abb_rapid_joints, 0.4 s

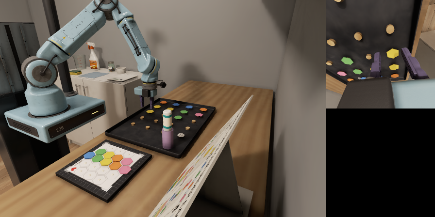R joints -67 48 -42 118 45 42 66, 419 270 842, 0 1 -100, -100 0 0, 43. Torso joints 517. Base. Camera 883 -437 1184, -45 80 -39, 88 48 -2
MoveAbsJ [-67.3,47.5,-41.5,117.8,44.9,42.5,65.5], vmax, fine, tool0;
g_MoveTo 42.9;
Set_torso [516.8];
Set_base [0.0,0.0,0.0];

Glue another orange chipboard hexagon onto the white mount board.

MoveAbsJ [-75.2,52.7,-43.1,105.7,39.4,50.7,78.7], vmax, fine, tool0;
